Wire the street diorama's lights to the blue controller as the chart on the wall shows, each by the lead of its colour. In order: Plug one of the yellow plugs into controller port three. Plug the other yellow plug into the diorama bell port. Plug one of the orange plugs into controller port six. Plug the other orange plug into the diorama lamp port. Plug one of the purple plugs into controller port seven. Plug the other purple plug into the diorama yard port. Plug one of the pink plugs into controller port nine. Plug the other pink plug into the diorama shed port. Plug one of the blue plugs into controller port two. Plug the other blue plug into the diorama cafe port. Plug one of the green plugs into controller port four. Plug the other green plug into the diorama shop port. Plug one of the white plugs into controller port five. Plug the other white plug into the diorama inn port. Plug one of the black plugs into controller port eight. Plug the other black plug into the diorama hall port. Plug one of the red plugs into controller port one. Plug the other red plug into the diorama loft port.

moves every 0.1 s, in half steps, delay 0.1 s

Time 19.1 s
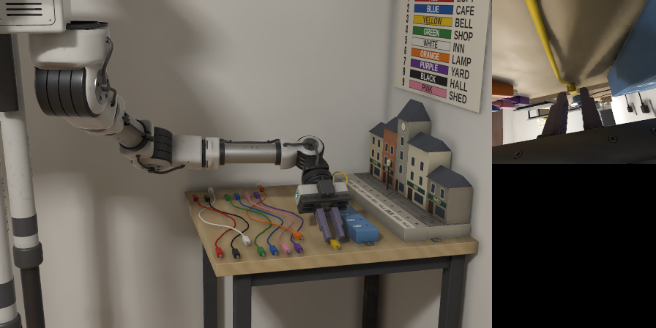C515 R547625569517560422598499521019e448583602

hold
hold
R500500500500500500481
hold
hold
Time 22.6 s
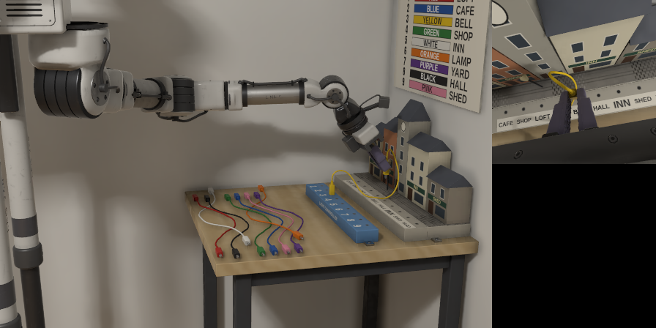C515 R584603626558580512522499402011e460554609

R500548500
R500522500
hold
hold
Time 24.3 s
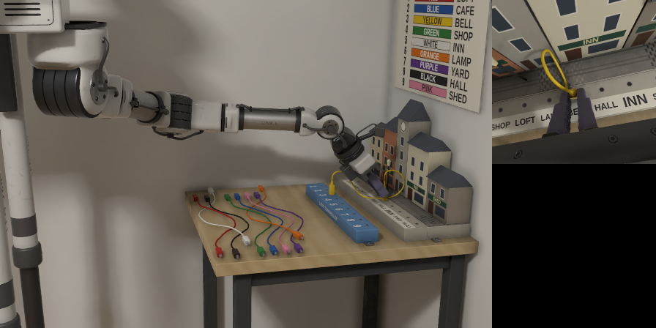C515 R584618625560579513521499402011e459564607

R500512500
R500502500499500504510
hold
hold
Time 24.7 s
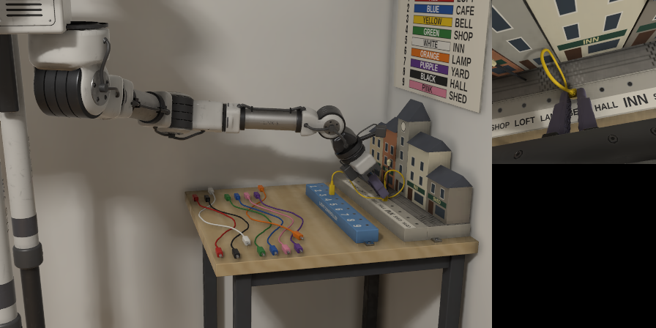C515 R584618625559579512521500402011e459563607

hold
R498494499
R485478497e481486511
R470460495497498501500e468478520
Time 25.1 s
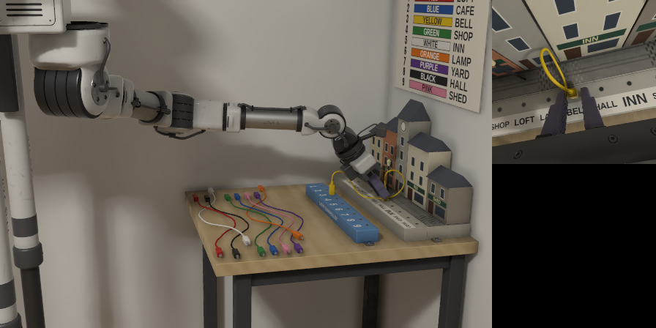C515 R583617625559580512521500402021e459563607

R461450491491492503500
R459448490483486508511
R456452488473478516500
R449460486464472519500
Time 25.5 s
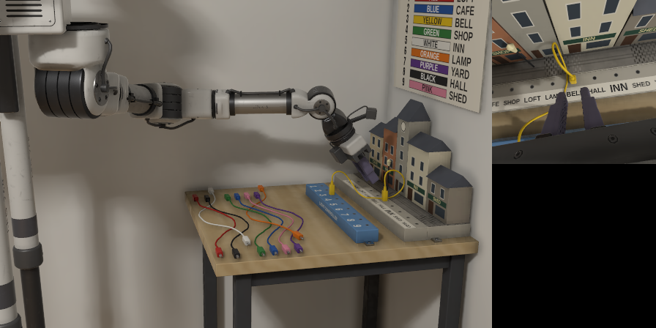C515 R575607623555583510529492405021e453558611

R446466484461468520500e483480508
R443476482461466520500e480482508
R438484481461466520500e478492507
R438492481459466519500e474500507
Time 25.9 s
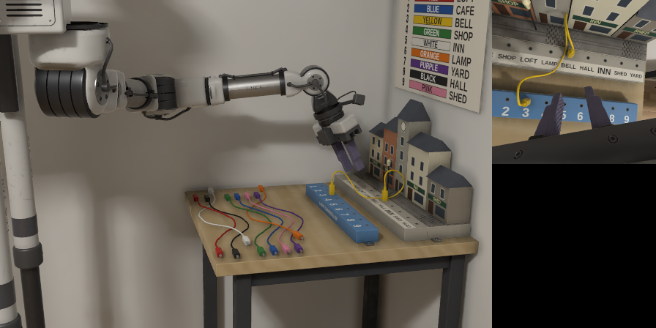C515 R563600619541591497553473420032e449554613

R441500473458468520500
R445506467460468521500
R453512459461468520500
R458518455461466520500
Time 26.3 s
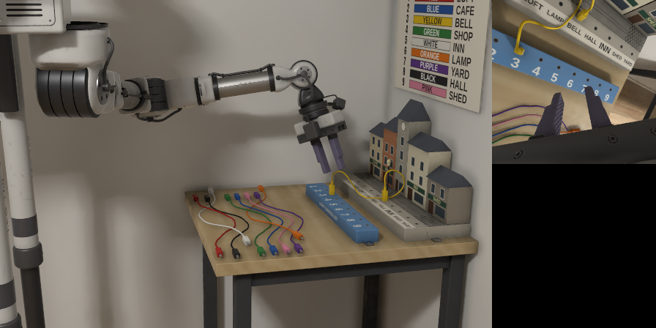C515 R551600613531593478575462445032e444555614

R461520453461468520500
R465520451459468519500
R468522450459468519500e476532494
R469522453461468520500
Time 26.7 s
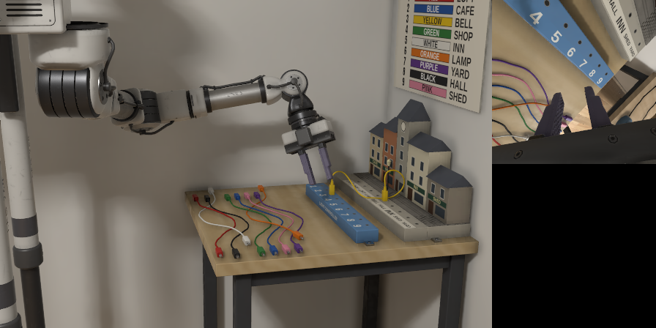C515 R542604603526587459590462478032e439563613

R469522453461468520500
R468526455461466520500
R469528456461468520500
R470532459461468520500
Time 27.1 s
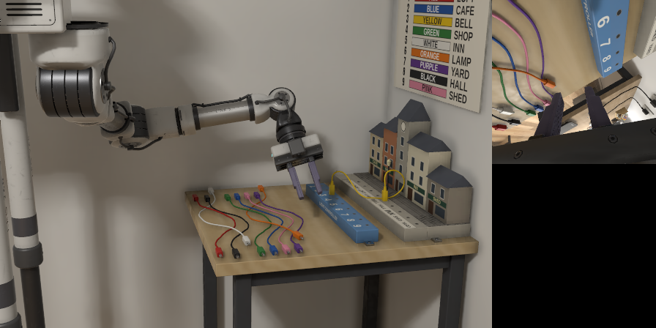C515 R535609593526576441596475511032e433571611

R473536461462468518500
R475540465463468516500e458552473
R479534470470476514500
R484528477479484510500
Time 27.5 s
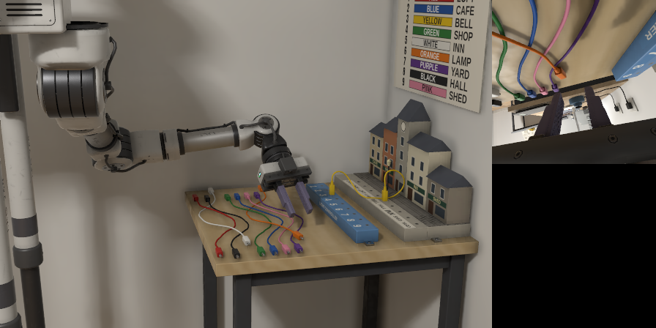C515 R530617585533562429593494537032e424583606

R490516489
R497506498
R500500500500500500500
hold
R500502500500500500487
R501510498502500501500
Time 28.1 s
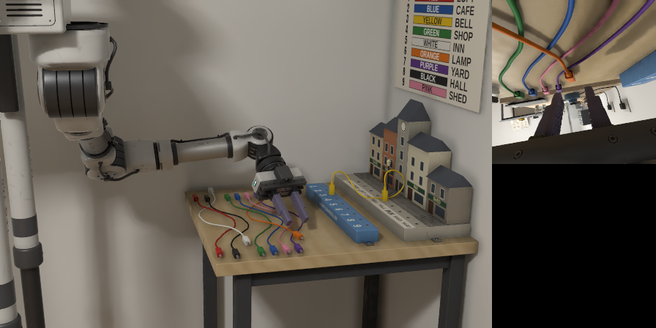C515 R528620582534558426591500542032e421588603

R502518497
R502522497503500502500
R501524498
R500524500
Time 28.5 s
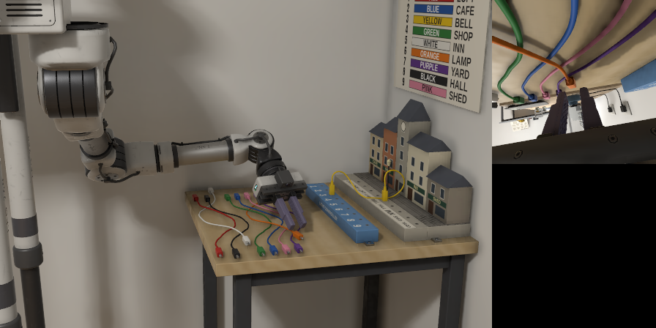C515 R528623582534560427591500542019e421588602

R500522500
hold
hold
R501508498502500501481
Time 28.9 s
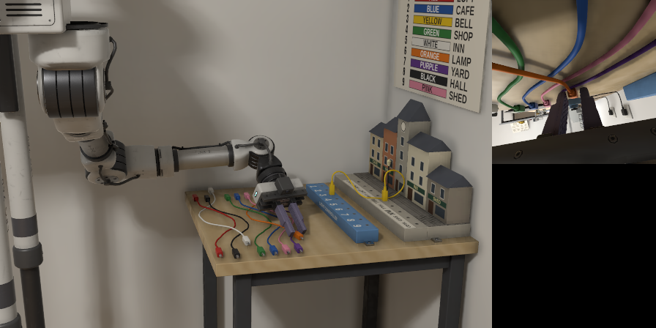C515 R528626582534560427591500542018e421590601

hold
hold
hold
R500506500
hold
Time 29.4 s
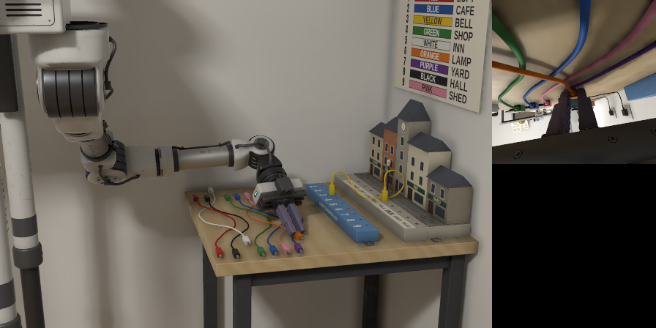C515 R528626582533560427591501542011e421590601

hold
hold
R503474499507502497500
R504438501511506495500e500466522
R504406501517514492500e509446534
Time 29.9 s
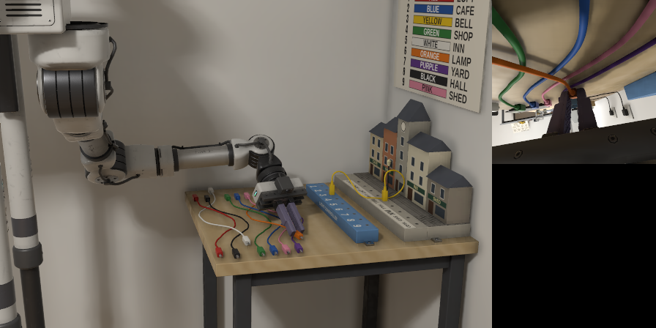C515 R528625582533561428591499542011e421589602

R504390501522520488500e518436538
R511386502525524488500e525430538
R515386503525524488500e532426535
R518388502525524488500e537422531
